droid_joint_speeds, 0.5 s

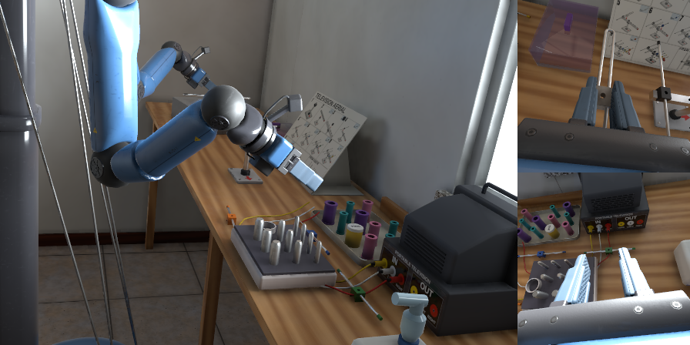R joints 55 -2 132 45 -93 138, 427 -436 285, 82 7 -57, 9 -100 0, 40. L joints 56 21 92 43 -80 129, 520 610 232, 81 0 -59, 0 -100 1, 21. Torso joints 736. Base. Camera -6 -1340 610, 33 89 -31, 94 -31 12

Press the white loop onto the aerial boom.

[-0.01, -0.02, 0.03, -0.01, 0.00, 0.01, 0.57, 0.01, 0.01, -0.03, 0.01, 0.01, -0.02, 1.00, 0.000, 0.047, -0.201, -0.008]
